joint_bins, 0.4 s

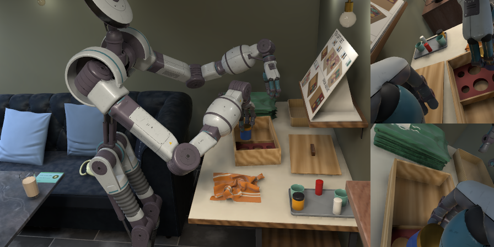R joints 54 11 -54 99 47 -83 -5, 588 174 161, -4 -11 -99, 38 92 -11, 49, tips 21 24 153, 30 94 155, 6 94 155. L joints 51 41 -16 82 78 -94 -53, 716 379 254, 0 0 -100, -37 93 0, 30, tips 21 -33 153, 30 -83 155, 6 -83 155. Torso joints 555. Base. Camera 677 -1516 1025, -21 87 -44, 98 18 -9

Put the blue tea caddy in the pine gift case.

129 125 125 126 130 127 125 74 128 128 128 128 128 128 128 128 128 128 128 128 128 128 128 128 64 128 128 128 128 128 128 128 128 128 128 128 128 128
